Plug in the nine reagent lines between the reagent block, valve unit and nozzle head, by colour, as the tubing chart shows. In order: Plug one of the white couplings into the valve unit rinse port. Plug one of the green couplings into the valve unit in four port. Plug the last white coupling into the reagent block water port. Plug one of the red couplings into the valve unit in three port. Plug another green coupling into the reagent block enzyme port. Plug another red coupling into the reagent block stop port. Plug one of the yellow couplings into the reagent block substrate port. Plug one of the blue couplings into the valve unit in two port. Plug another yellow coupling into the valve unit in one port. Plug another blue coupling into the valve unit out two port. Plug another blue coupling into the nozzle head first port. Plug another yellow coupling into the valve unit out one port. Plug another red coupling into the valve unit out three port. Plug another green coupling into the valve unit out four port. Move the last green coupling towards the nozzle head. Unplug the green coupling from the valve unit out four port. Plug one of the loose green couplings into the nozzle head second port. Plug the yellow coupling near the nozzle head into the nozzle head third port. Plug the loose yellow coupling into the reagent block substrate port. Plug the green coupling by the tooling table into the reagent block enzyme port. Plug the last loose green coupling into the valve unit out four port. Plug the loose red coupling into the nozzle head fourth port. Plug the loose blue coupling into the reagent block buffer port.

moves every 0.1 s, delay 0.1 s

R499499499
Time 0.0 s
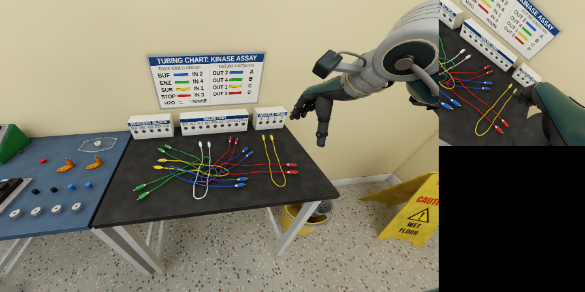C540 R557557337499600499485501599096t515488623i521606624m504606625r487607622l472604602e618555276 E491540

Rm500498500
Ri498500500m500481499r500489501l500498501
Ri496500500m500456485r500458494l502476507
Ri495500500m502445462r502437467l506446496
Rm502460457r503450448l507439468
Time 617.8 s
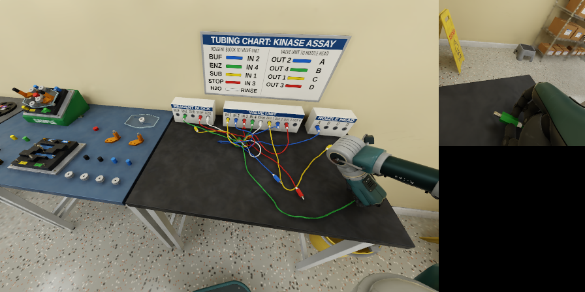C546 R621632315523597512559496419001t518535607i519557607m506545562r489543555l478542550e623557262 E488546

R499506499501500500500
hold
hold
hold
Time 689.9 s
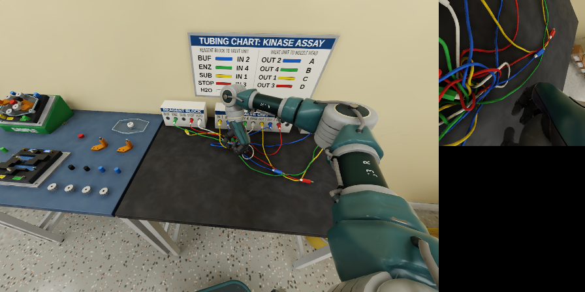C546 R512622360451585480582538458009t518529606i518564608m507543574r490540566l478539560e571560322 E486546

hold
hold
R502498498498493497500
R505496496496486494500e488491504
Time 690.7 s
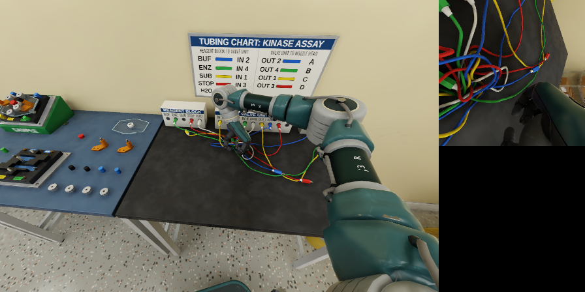C546 R517621357474588460596523488009t518529606i518564608m507543574r490540566l478539560e564556324 E486546

R507500496499478490500
R506501497500479490500
R505501497501480491500
R505501497501481491500e477459502
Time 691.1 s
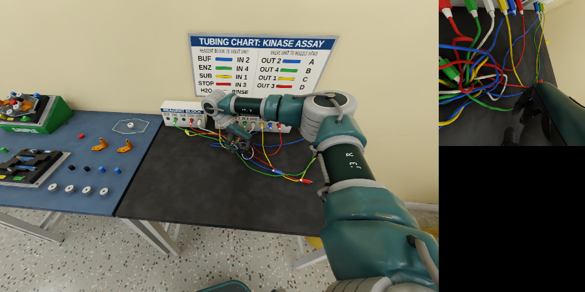C546 R521621356500589455598509519009t518529606i518564608m507543574r490540566l478539560e560554325 E486546

R504501497501483492500
R504498499502487493500
R503501498501492497500
hold
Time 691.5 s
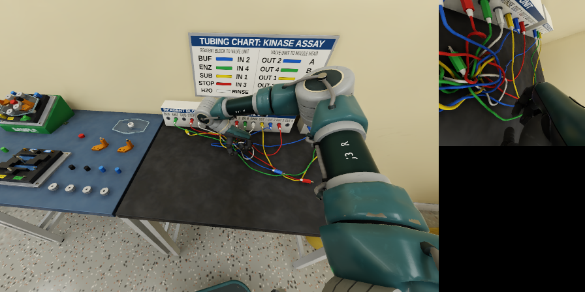C546 R523621355516589458593501537009t518529606i518564608m507543574r490540566l478539560e555543326 E486546

hold
hold
hold
hold
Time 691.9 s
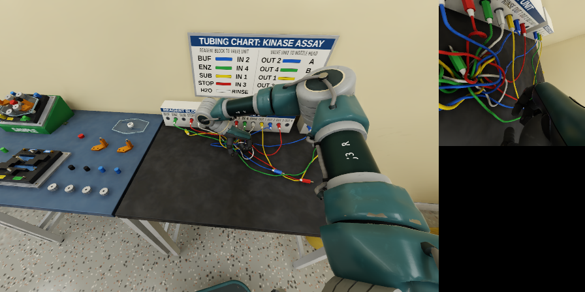C546 R523622355516589458593501538009t518529606i518564608m507543574r490540566l478539560e555543325 E486546

hold
R499500498
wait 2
R499499499
hold
R502494498501496501500
R509486495502488504500
R515478493502480508500
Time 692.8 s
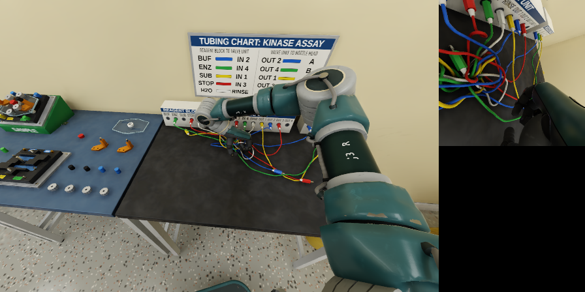C546 R524620355517590459591502542009t518529606i518564608m507543574r490540566l478539560e559540324 E486546

R520473491501475510500
R519474491500475509500
R515478493500479507500
R508485496500486505500
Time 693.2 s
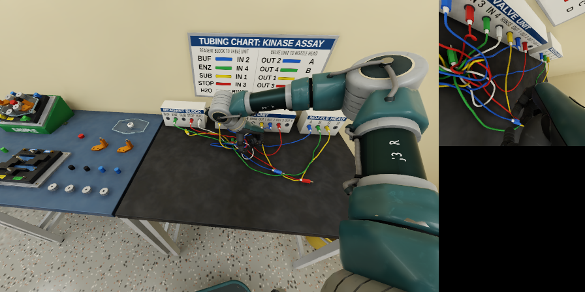C546 R532610352518593466570512570009t518529606i518564608m507543574r490540566l478539560e577533316 E486546

R503493498
hold
R499500499500500500500
hold
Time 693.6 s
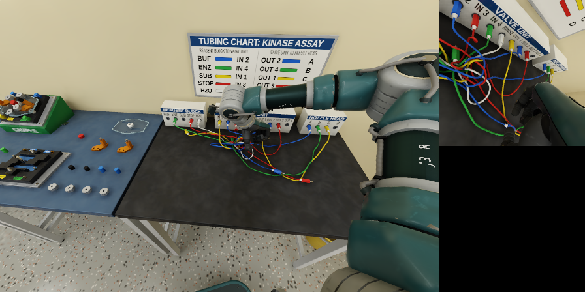C546 R533607352517593468564514576009t518529606i518564608m507543574r490540566l478539560e581533314 E486546

B496502500
B484506500
B469511500
B459514500
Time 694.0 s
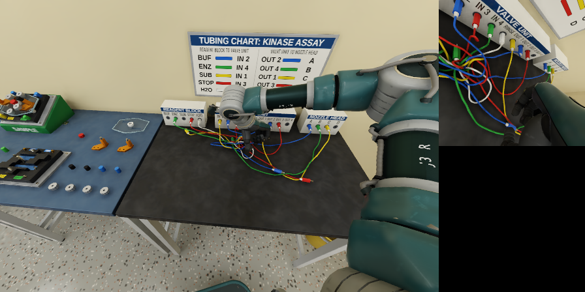C546 R533608351517593467563515576009t518529606i518564608m507543574r490540566l478539560e580532310 E486546

B460514499
B470511499
hold
hold
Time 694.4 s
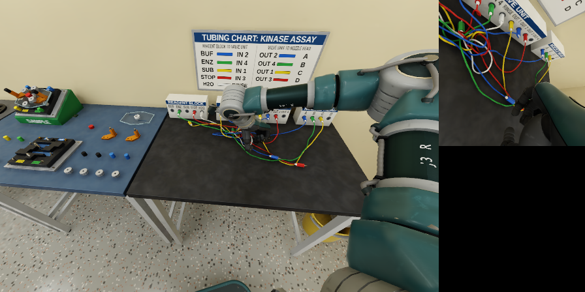C546 R534607353517593469563514576009t518529606i518564608m507543574r490540566l478539560e580533316 E486546

hold
hold
hold
hold
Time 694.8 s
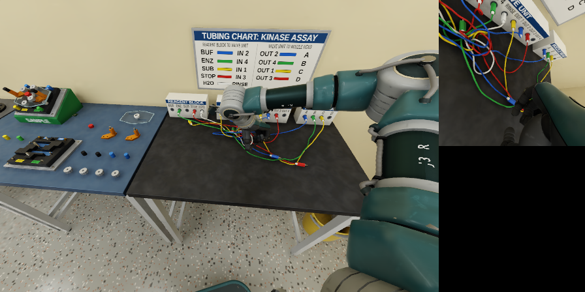C546 R533608352517593468563515576009t518529606i518564608m507543574r490540566l478539560e580533314 E486546

hold
hold
hold
Rt504502501i499504502m499500501
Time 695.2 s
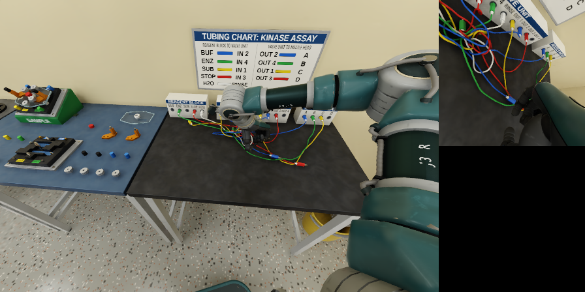C546 R533608352517593468563514576009t518529606i518564608m507543574r490540566l478539560e581533314 E486546

R499499498t524514502i499520509m499499515r500499505l501500501
Rt542531495i500545509m497528545r499509534l500500514
Rt542547482i507562494m498581544r494551553l492523540
Rt521554470i510555480m499601513r493595530l481564537
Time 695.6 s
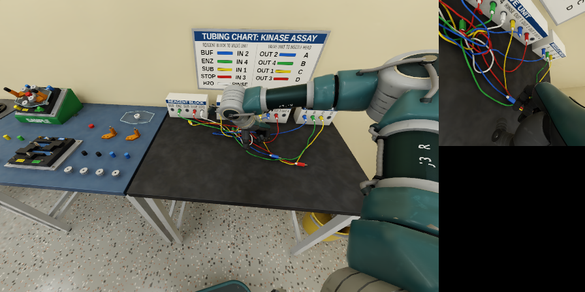C546 R533608352517593468563514576013t552549607i517599619m504555610r489542589l479538569e581533314 E486546

Rt498545471m501575485r494588500l481580508
Rt489528480i504512490r498549482l488559485
Rt495510491i502501499m500507495l498523485
Rt496499504i502494507m500475515r501493505l500504496
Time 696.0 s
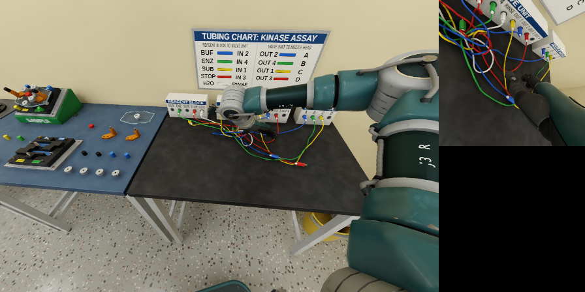C546 R533607352517593468563514576028t560602574i526642598m504647608r483638605l459619589e581533314 E486546

Rt493489514i502481516m500420512r503446517l503477514
Rt484482518i502476518m501398472r506406490l512435510
Rt478481515m501426444r506415450l517421477
Rt482487507i501490505m501473451r503458440l512446453
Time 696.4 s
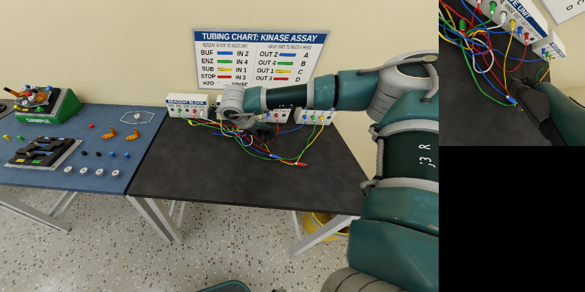C546 R533607352517593468563514576000t548588590i529621616m505550603r488558610l468572603e581533314 E486546

Rt489493502i500491504l508482462
Rt497498499m500500493
Rt499498501m500501495r500500497l501501495
R502500499500496501500t500499500m500501496l501501496
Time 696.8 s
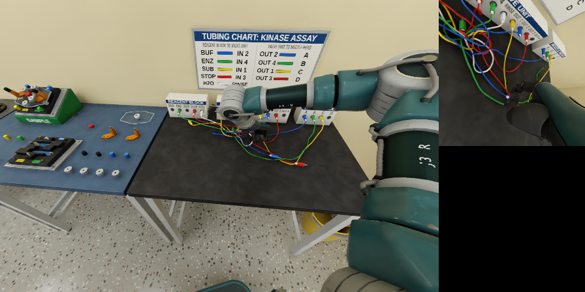C546 R533607352517593468563514576000t533579594i529610621m505539567r490538560l478536558e581533314 E486546

R507502498499489502500l500501497
R513504497498482504500
R517506497498477505500l500500499
R517508497497476505500
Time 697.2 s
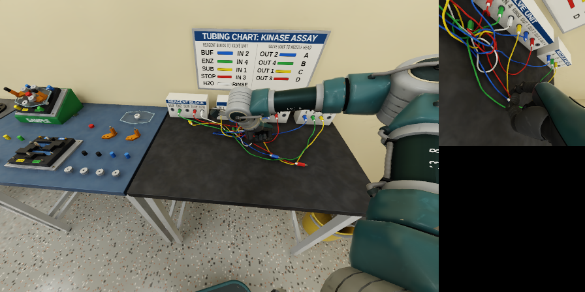C546 R538609352519593469547518586000t533579594i529610621m505540564r490537559l478537555e590535309 E486546

R516512497497476504500
R512517497498481503500
R506522498499490502500
R501523499
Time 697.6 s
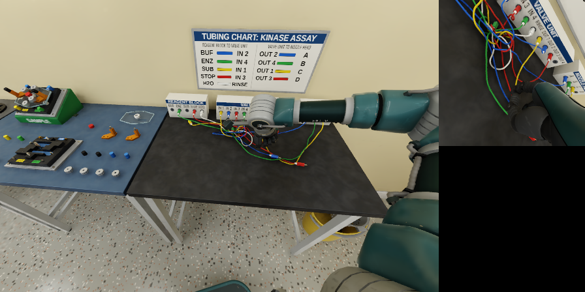C546 R544615351523593472518524595000t533579594i529610621m505540564r490537559l478537554e598540303 E486546

R499522499e500513503
R499516498e501513502
hold
hold
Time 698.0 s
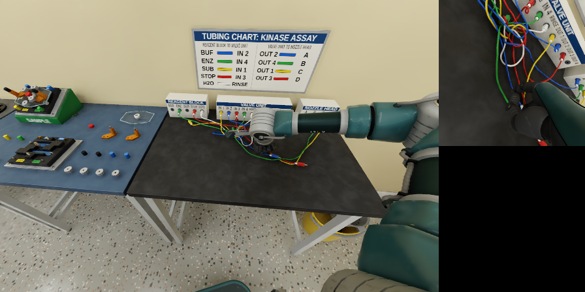C546 R544624351523593472517524596000t533579594i529610621m505540564r490537559l478537554e599544304 E486546

hold
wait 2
R500499500
hold
hold
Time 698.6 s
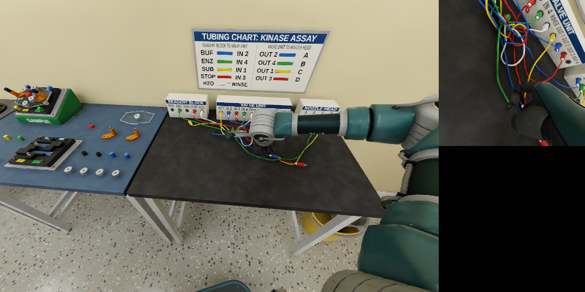C546 R544623351523593472517524596000t533579594i529610621m505540564r490537559l478537554e599544304 E486546

hold
R499500499
R499501499
R499502499
R499503499
R499503498
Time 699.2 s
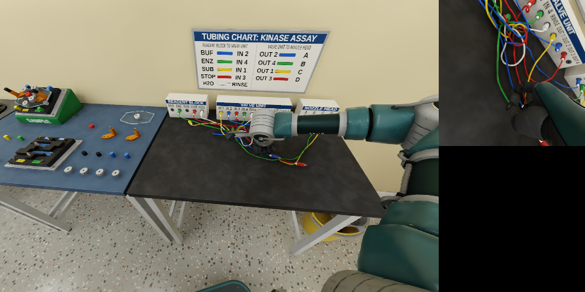C546 R544624351523593472517524596000t533579594i529610621m505540564r490537559l478537554e598545304 E486546

R500502498
R500502498
R499503499
R499503499
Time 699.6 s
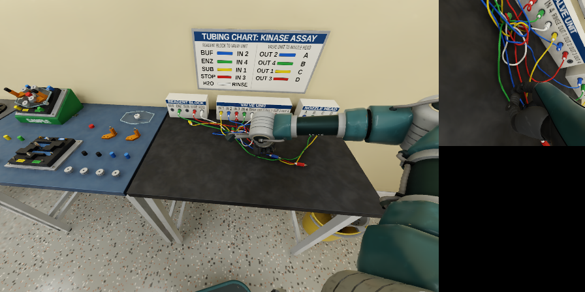C546 R544626351523593473517524596000t533579594i529610621m505540564r490537559l478537554e598545304 E486546

R499502498
R499502498
R499502498
R499503499
